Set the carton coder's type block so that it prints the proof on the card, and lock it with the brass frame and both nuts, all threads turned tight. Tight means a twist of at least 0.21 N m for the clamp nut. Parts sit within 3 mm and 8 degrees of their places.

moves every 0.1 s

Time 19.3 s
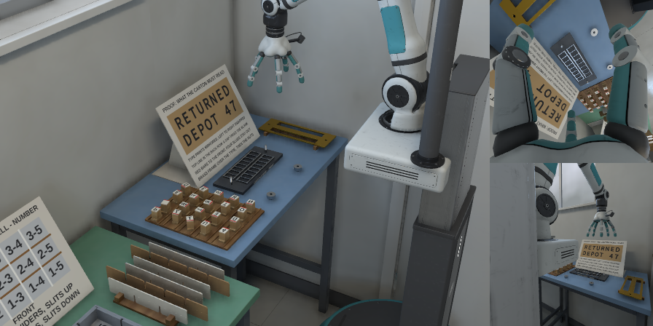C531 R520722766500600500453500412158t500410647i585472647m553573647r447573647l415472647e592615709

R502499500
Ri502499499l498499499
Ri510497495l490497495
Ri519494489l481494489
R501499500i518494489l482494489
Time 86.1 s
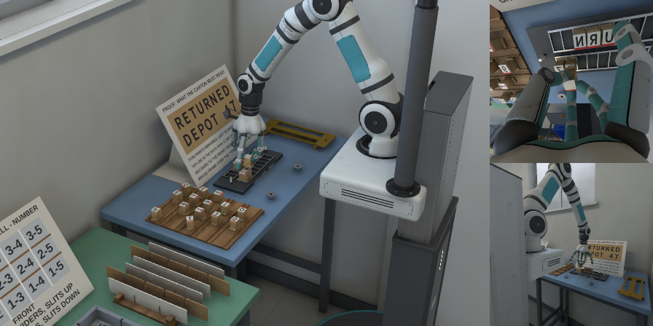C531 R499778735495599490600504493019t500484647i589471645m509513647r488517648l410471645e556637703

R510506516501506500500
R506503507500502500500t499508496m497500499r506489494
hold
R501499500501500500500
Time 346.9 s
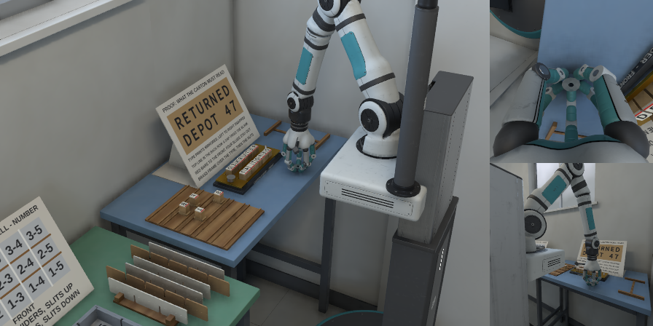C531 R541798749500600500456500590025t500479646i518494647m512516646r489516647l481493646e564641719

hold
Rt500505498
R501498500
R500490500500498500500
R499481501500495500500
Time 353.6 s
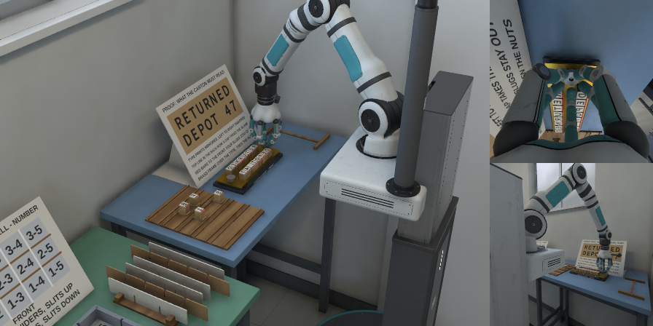C531 R514786775501600500518500402025t500479646i518494647m512517646r488516647l480494647e557647723

R501499499500485500500t500502500i497501499m499498499r502498499l503501499
R501499500500485501500t500505498i493502497m496494497r504494497l507502497
R501499500500486501500t500499500i501500500m501500500r499500500l501500500
R501502500500492500500t500502499i497501499m498497499r502497499l503501499
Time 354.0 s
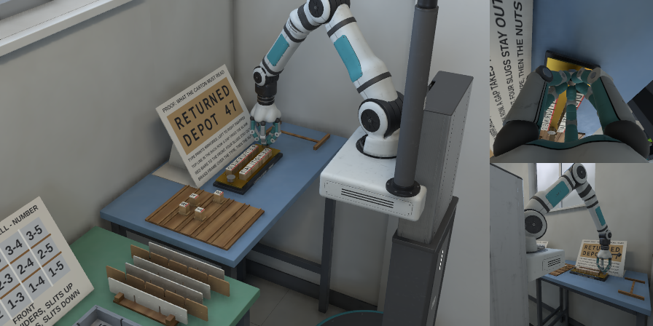C531 R514786774500600500542500409014t500484645i513496645m509512645r492511645l486496645e557647723

R501505499500501500500t500499501i503499502m501502502r499502502l498499502
R501504499500521500500t500501500i499500500m499500500r501499500l501500500
R501503499500541500500t500504499i495502498m497496498r503496498l505501498
R501503500500550500500t500500501i503500501m501502501r498502501l497499501
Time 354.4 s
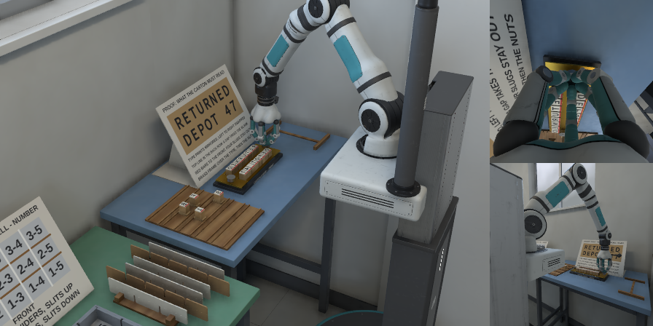C531 R514787774500600500514500401012t500485646i512496645m509511645r493511645l488496645e556647723

R501502500500552500500t500499501i505499502m501503502r496504502l496498502
R502502499500553500500i505499502m502504503r495505503
R502503499500553500500t500498501i505499502m502504503
R501503499500553500500t500499500m502504503r496504503l496498502
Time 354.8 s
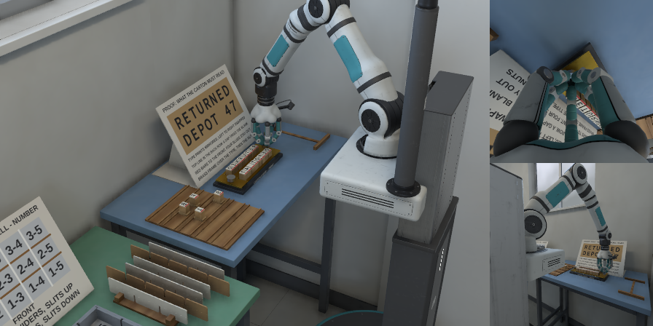C531 R514787775500600500449500414014t500484647i513495645m509511645r492512645l486496645e556647723

R501503499500552500500i504499502m502505503r496504503
R501503499500552500500i504500502m502506503r496504503l496498502
R501503499500553500500r499500500
R501503499500553500500i505500503m502507503r501498499
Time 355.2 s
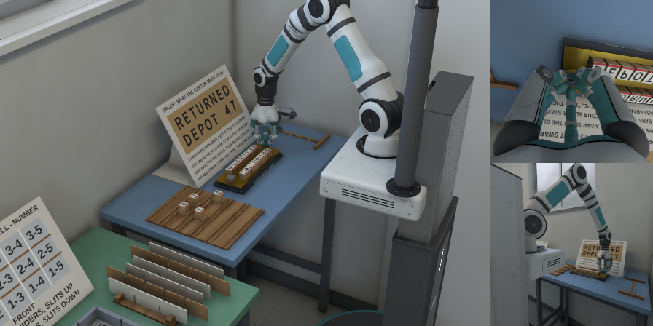C531 R514787775500600500403500474018t500483647i514495646m509511646r488516648l485496646e556647723

R501503499500552500500m502507503r502498498l496498502
R501504499500552500500m502507503l496497503
R501504499500553500500m503507503
R501504499500553500500i506500503
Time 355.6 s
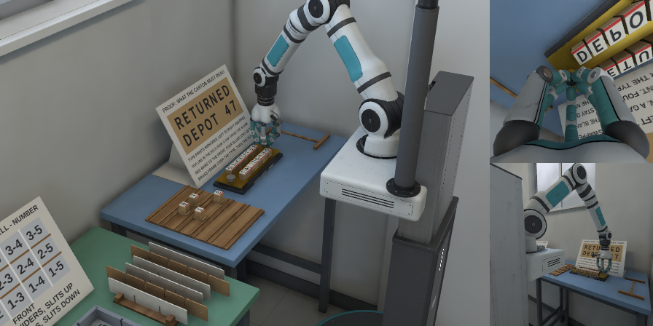C531 R514787775500600501418500557019t500483647i514494646m510516648r490513646l484495646e556647723

R501504498500552500500m501500500
R501504498500552500500m499496498
R501504498500552501500i507501502
R501504498500553501500i507500503
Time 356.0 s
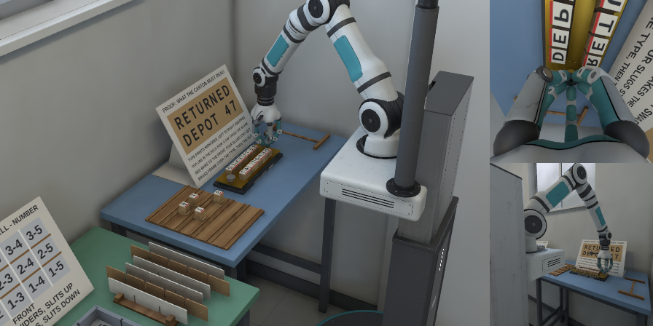C531 R514787775501600501481499598019t500483647i515495646m511515647r490513646l484496647e556647723

R501504498500553500500
R501504499500552500500i498500499l498496502
R500504499500552501500i496500498l498495502
R500504499500553501500i495500498
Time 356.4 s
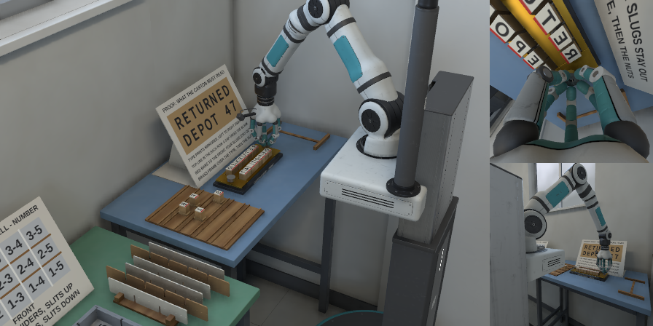C531 R514787775501600500556499583018t500483647i518495648m510514647r490513646l484497646e556647723

R501504499500553501500l497494502
R501504499501552501500
R500503499501552500500l497493503
R500503500500553500500
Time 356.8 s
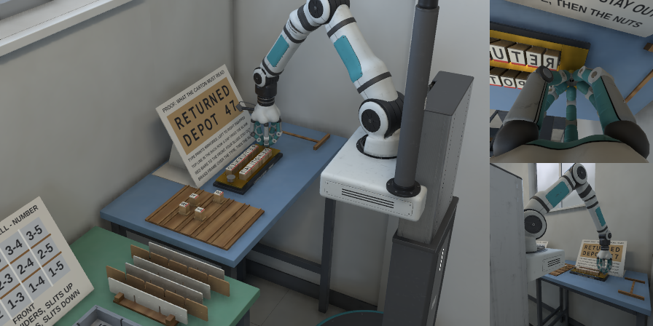C531 R514787774500600500595500530018t500483647i516495647m510514647r490513646l485496646e556647723

R500503500500553500500
R501503500501552500500l496493504
R501503499501547500500
R501504499501529500500l495493504
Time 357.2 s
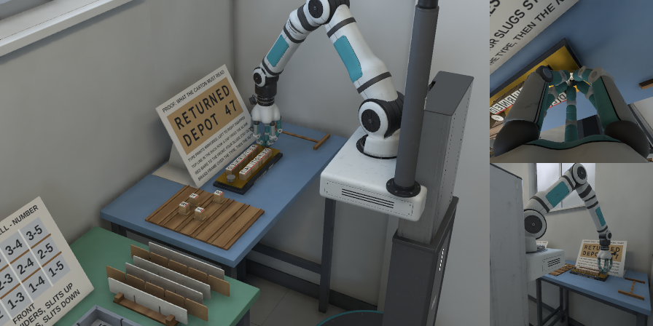C531 R514787774500600500586500449018t500483647i516495647m510514647r490513646l486495646e556647723

R501504500500511500500i499500499
Rl494493504
Ri498500499l493493504
hold
R501503500t500498500i500500499m501501500r499502501l490493504
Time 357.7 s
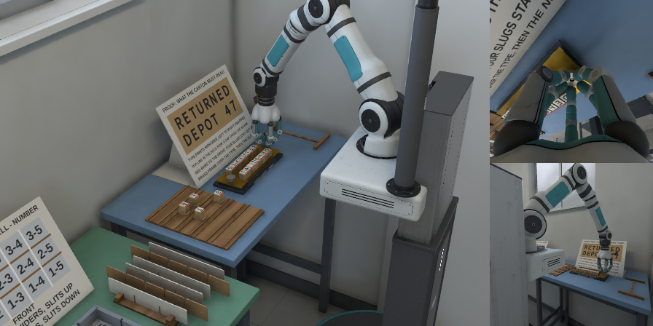C531 R514787774500600500581500441018t500483647i517495647m510514647r490513646l486495646e556647724

R501500500i501499499l489492504
R501498500501495500500l488492503
R501498499501476500500r499501500l496499500
R501498499500458500500t500501500i500500501m499499500r501498500l505505498
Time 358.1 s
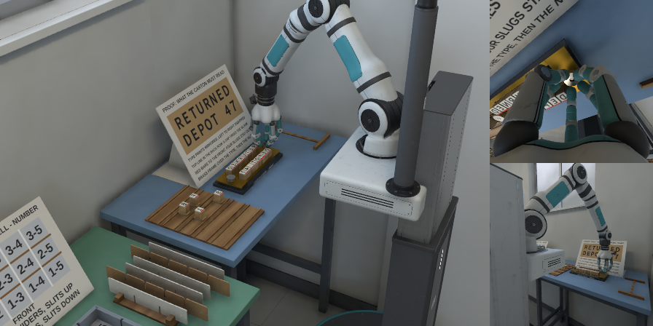C531 R514787774500600500593500462022t500481647i517494646m511515647r489515647l477489649e557647723

R501499499500450500500t500502499i499501500m498498499r502497499l506506497
R501499500500448500500t500505498i494502497m496494497r505493496l511506495
R501499500500448500500t500500501i500501500m499500500r500499500l502502499
R501499500500448500500t500499500i500501500m500499500r500499500l500501500
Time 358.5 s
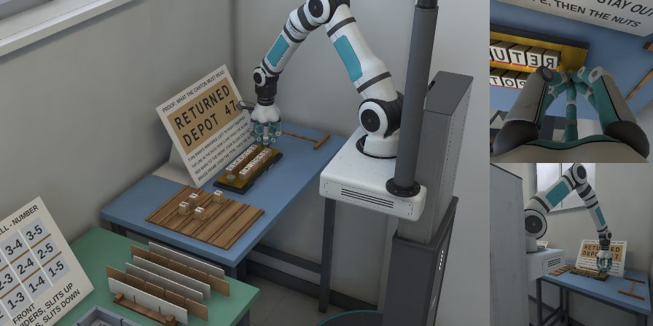C531 R514786774500600500593500538014t500484646i515495645m509512645r492511645l485495645e557647723

R501499500500448500500t500502499i496501499m498497499r502497499l503501499
R501499500500448500500t500501500i501499501m501501501r500501501l499500501
R501500500500448500500t500503499i497501498m498498498r502498498l503501498
R501500499499448500500t500499501i502499501m502503501r498504501l499500501
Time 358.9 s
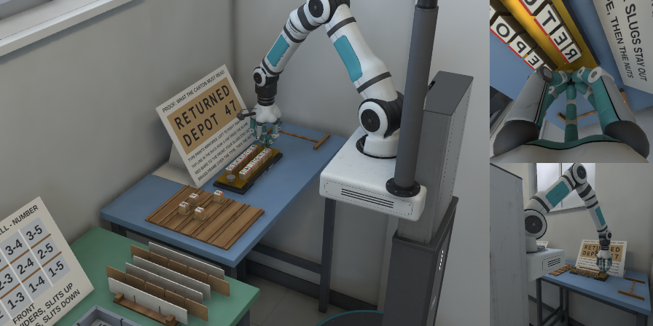C531 R514787774500600500539500592011t500485645i514496645m508511645r493510645l486495645e557647723

R501499499499448500500r498503501
R500499500500448500500i502499502
R501500500500447500500
R501500499500447500500m500500501
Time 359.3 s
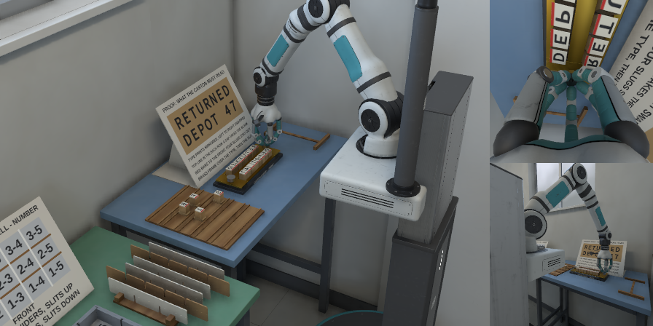C531 R514787774500600500471500596017t500484646i516495646m510513646r491513646l485495646e557647723

R501499499500448500500
R501499500500448500500
R501499500500448500500
R501500500500448500500
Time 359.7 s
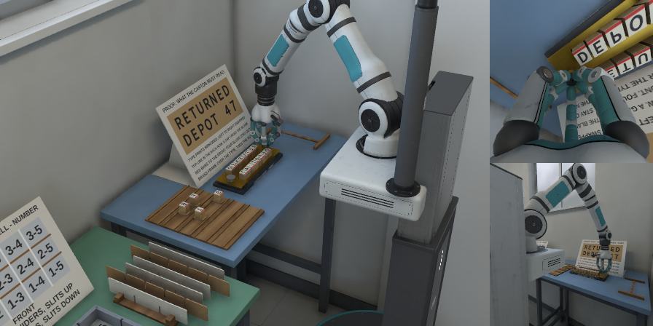C531 R514787774500600500412500547017t500484646i516495647m510513647r491513646l485495646e557647723

R500500499500448500500
R500499499500448500500
R501499500500448500500
R501499500500448500500
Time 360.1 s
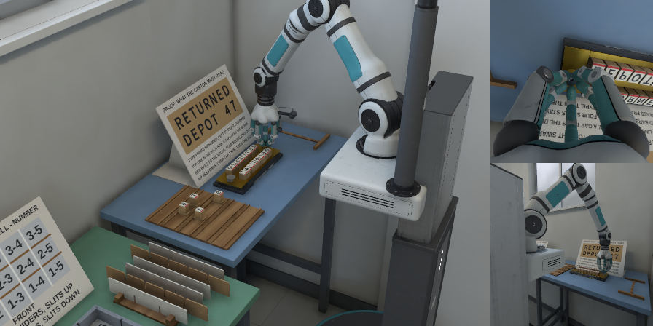C531 R514787774500600500408500462017t500484646i516495647m510513647r491513646l485495646e557647723

R501499500500448500500
R501499499500448500500
R501500499500448500500
R501500499500448500500
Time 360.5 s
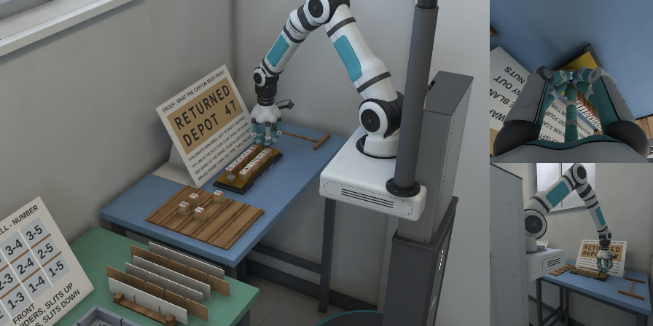C531 R514787774500600500462500408017t500484646i515495646m510513647r491513646l485495646e557647723

R501499500500448500500
R501499500500447500500
R501501500500459500500
R501503499500481500500
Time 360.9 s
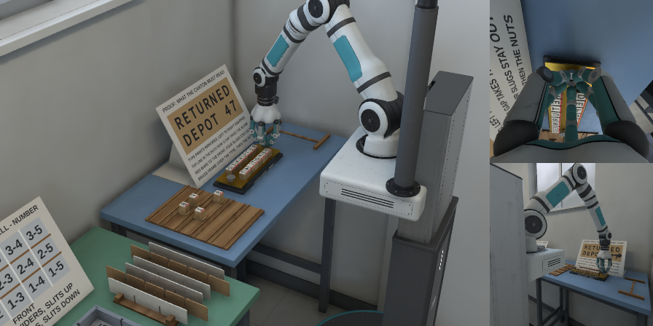C531 R514787775500600500526500403017t500484646i515496646m510513647r491513646l485495646e556647723

R501504499500507500500
R501504499500532500500
R500504499500548500500i502499501
R500503499500553501500l500499500
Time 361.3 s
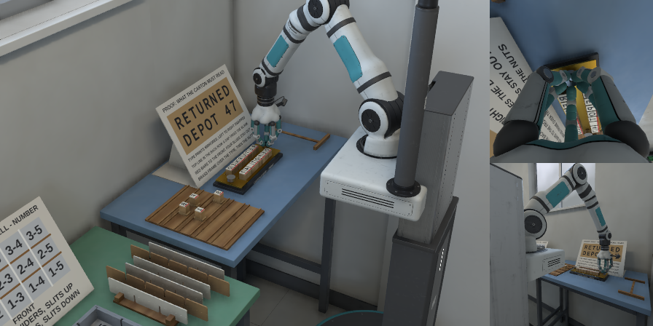C531 R514787775501600500477500403017t500484646i514494645m511513647r491513646l484495646e556647723

R501503499500553501500i503500502
R501503499500554500500i504501502
R501503499500554500500m498501499
R500503499500553500500i505501503m498502500
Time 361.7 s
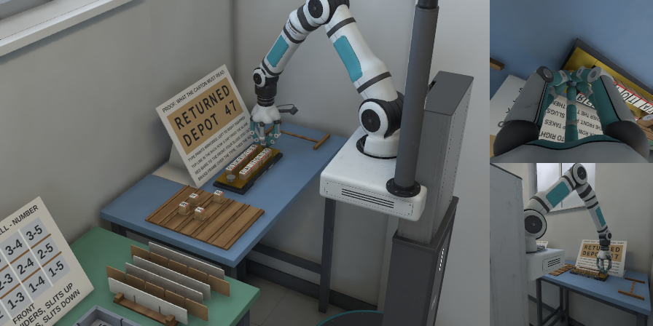C531 R514787775501600500415501447017t500484646i513494645m510513646r491513646l484495646e556647724

R501503499500553500500
R501503499500554500500i506502503
R501503499501554501500i506502504
R501503499501554501500i507502504m501500500l500501500
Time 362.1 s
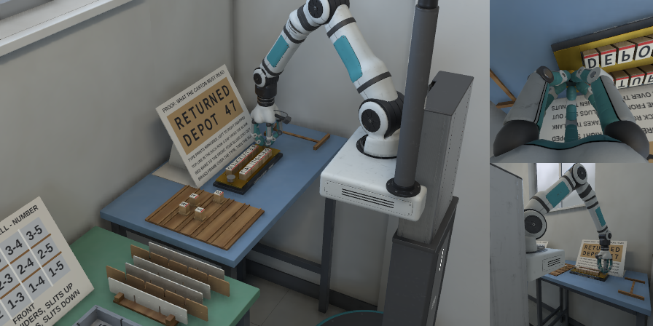C531 R514787775500600500401500513017t500484646i513494645m509514646r491513646l484494646e556647723

R500503499500554500500i508502504
R500504500500554500500i509502504m501499500
R500504500500553500500i510502504l501500500
R501503500500553500500
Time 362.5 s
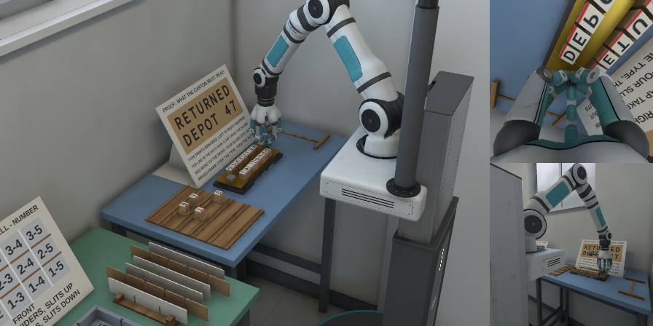C531 R514787774500600500447500585017t500484646i513495645m510513647r490513646l484495647e556647724

R501503500501554500500i511502505
R500504500501554500500i511501505
R500504499500553500500i512501505
R501504500500553500500i513501505
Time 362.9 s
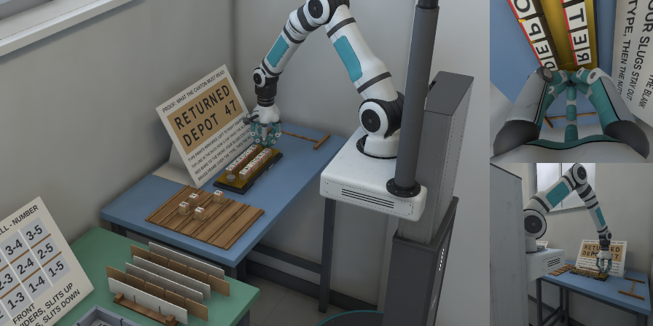C531 R514787774500600500513500599017t500484646i513496645m510514647r490514647l484495647e556647724

R501504500500554500500
R501504500501554500500i514501506
R501503500501554500500i514500506
R501503500500554500500i515500506
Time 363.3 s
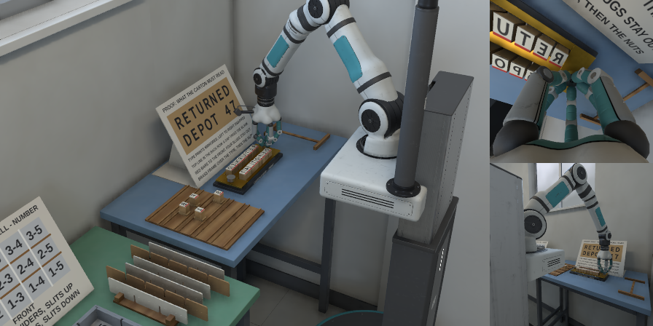C531 R514787774500600501580500561018t500484646i513496646m510514647r490514647l484495647e556647723

R501504500500554500500
R501504500500553500500i515499506m499499499
R502504499500553500500i516499506
R502504499500554500500m498498499
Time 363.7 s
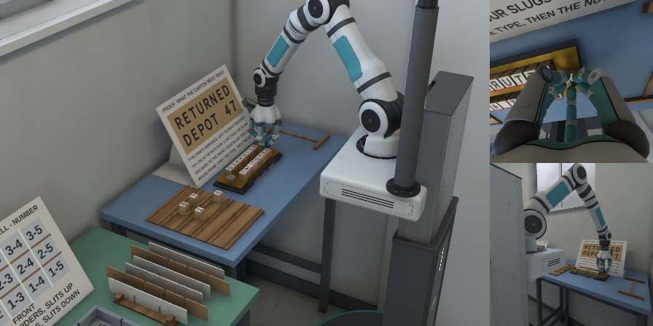C531 R514787774500600501597500477018t500484646i514496646m511514647r490514647l484495647e556647723

R502504499499551500500i516498506
R502504500499534500500i516498506
hold
Ri516497506m497497498
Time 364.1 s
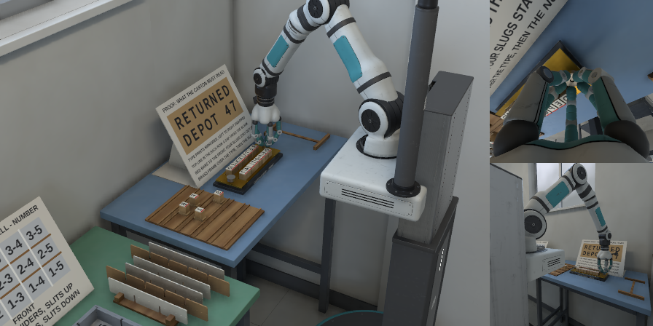C531 R514787775500600501581500442018t500484646i515496646m511515647r490514647l484495647e556647723

hold
Rt500498500i518496506m498498498r499501500l499499500
R502501499t500497500i519496506m499499498r499502500l498499500
R502499499500499500500i520495506
R501498500500482500500i508497502r499501500
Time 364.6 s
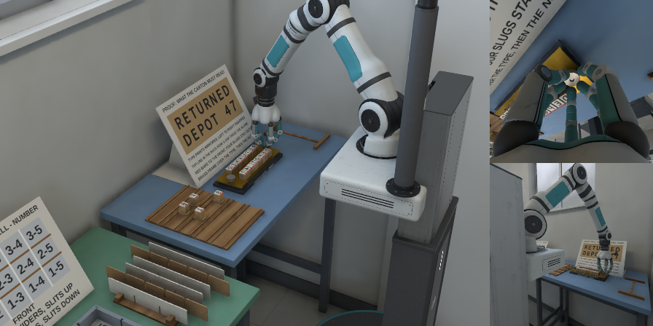C531 R514787774500600500582500442020t500481646i530493651m510514646r489515646l483494647e556647723

R500498500500461500500t500501500i490501497m500501500r500499500l501501500
R501499500500450500500i485502495m501500500r501498499l502501499
R501499499499448500500t500504498i483504493m498496498r504495497l507502497
R501499499499448500500t500502500i493502498m500499501r501499500l501500500
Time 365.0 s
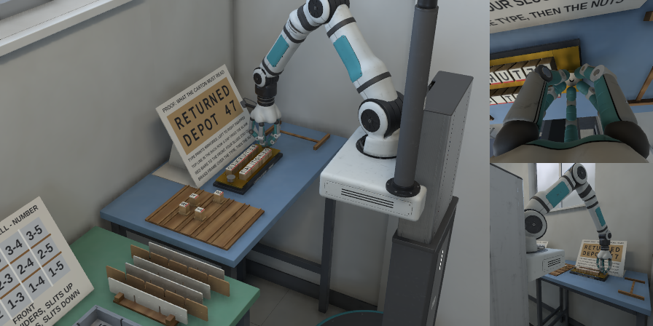C531 R514787774500600500600500506018t500483646i518494647m510513645r490513646l485495646e556647723

R501499500500448500500t500502499i495502497m499499499r502498499l503501498
R501500500500448500500t500498501i502499501m502503502r498502502l498499501
R501499500500448500500t500499500i499500500m500500501r499500500l500501500
R501499499500448500500t500503499i495501498m497496498r503496498l504502498
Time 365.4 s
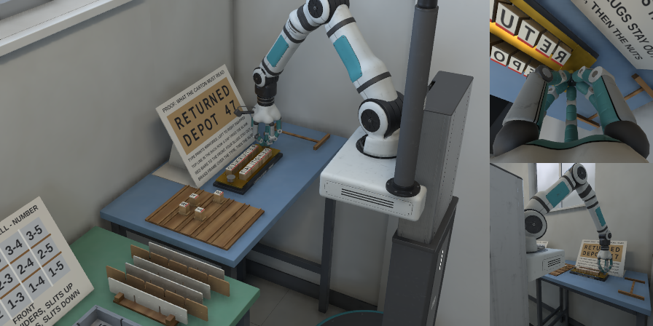C531 R514787775500600500567500575017t500483646i516495646m510514646r490513646l486495645e556647723

R501499499500448500500t500507497i490503495m494492495r506492495l509503495
R501500500500448500500t500500501i501500501m501501501r499501501l498499502
R501500500500448500500l495498503
R501500500499448500500i505499503
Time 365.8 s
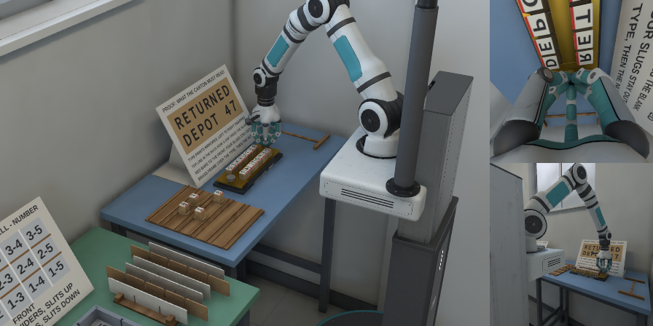C531 R514787774500600501495499600014t500485646i513496645m509512646r491512645l487496646e556647723

R501499500499447500500m501502501r499502501
R501499500500447500500
R501499499500448500500
R500499499500448500500
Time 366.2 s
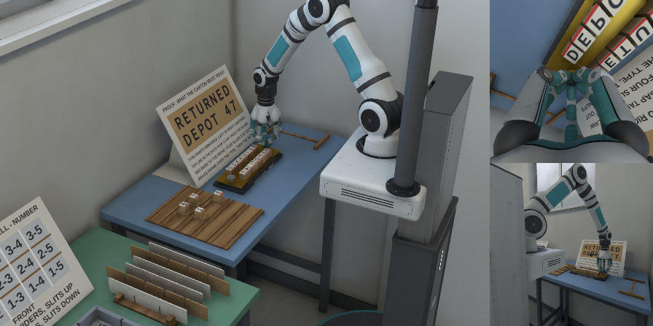C531 R514787774500600500425500566017t500484647i515495647m510513647r491513646l485495647e556647723

R500500500500448500500
R501500500500448500500
R501499499500448500500
R501499499500448500500
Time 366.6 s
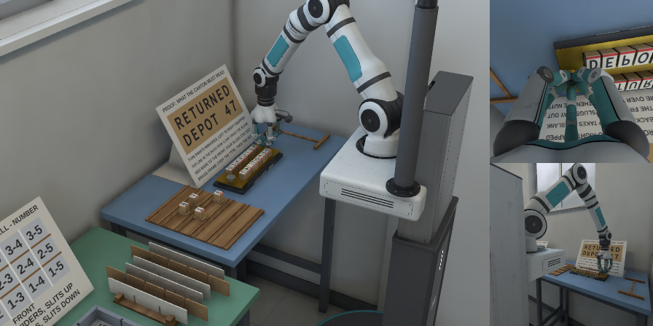C531 R514787774500600500400500504017t500484647i515495647m510513647r491513646l485495646e556647723

R501500500500448500500
R501500500500448500500
R501499500500448500500
R501499499500448500500
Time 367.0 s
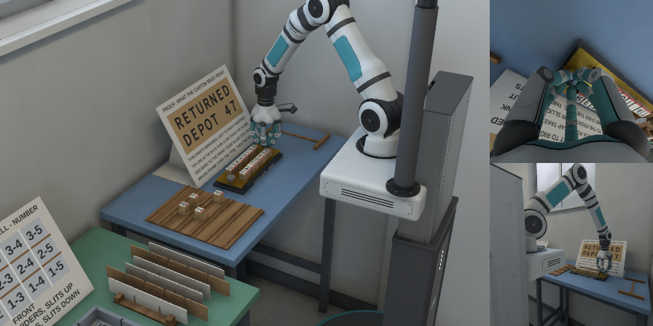C531 R514787775500600500433500425017t500484647i516495647m510513647r491513646l485494647e556647723

R501499499500448500500
R501500499500448500500
R500500500500448500500
R501500500500456500500
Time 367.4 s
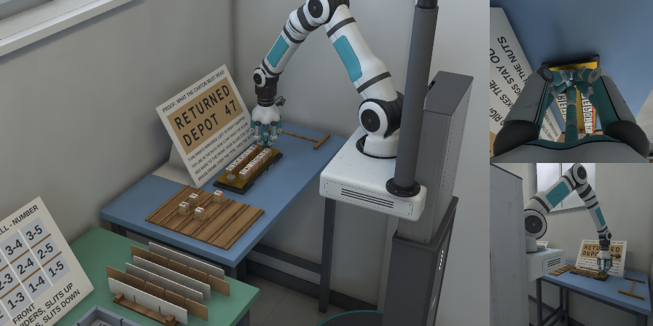C531 R514787774500600500506500400017t500484647i516495647m510513647r491513646l484495647e556647723

R501502500500476500500
R501504500500501500500
R501503499500527500500
R501503499500545500500
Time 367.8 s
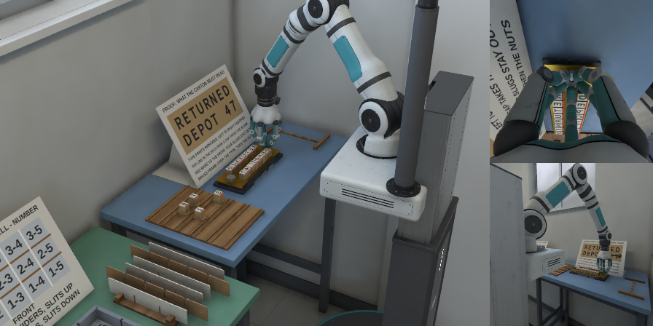C531 R514787775500600500509500400017t500484647i516495647m510513647r491513646l484496646e556647724

R501503499500552500500i499500499m499500500
R501503499500554500500
R501503499500554500500
R501503499500554500500i499500500
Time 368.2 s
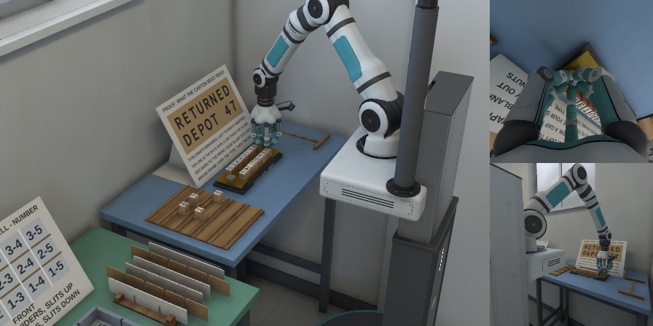C531 R514788775501600500437501422017t500484647i516494646m511513646r491513646l484495646e556648724

R501503499500554500500m498501500
R501503499500553500500l500499500
R501503499500553500500i499501500
R501503499500554500500
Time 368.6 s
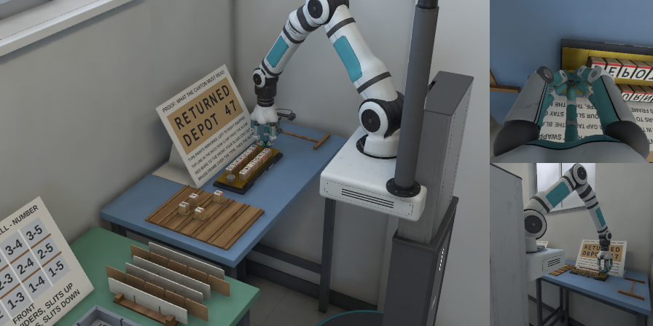C531 R514788775501600500401501490017t500484647i516494647m510513646r491513646l484495646e556648724

R501503499500554500500i499502500
R501503499500553501500m499502501
R501503499500553501500
R501503499500554500500i500502500l502499501
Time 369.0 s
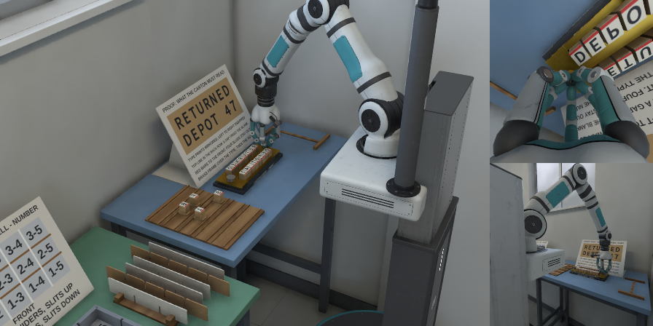C531 R514788775500600500416500555016t500484647i515494647m509513646r491513646l483495647e556647724

R501503499500554500500i500502500
R501504499500553500500t500499500l502498500
R501504499500553500500l502498500
R501504499500554501500l502498500
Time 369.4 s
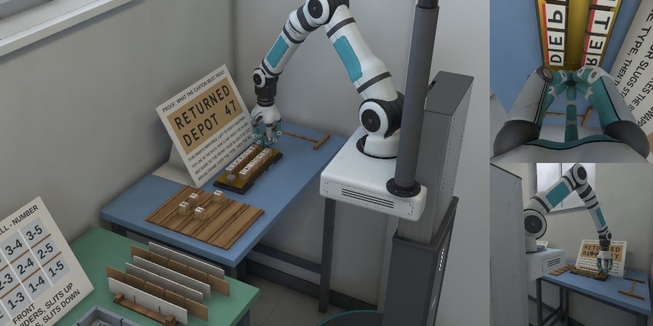C531 R514788775501600500480500598017t500483647i515495647m509514647r491513646l483496647e556648724

R501504499500554501500i500501500m501500500
R501504499500554500500t500501500
R500504499500553500500l503497499
R500504499500553501500
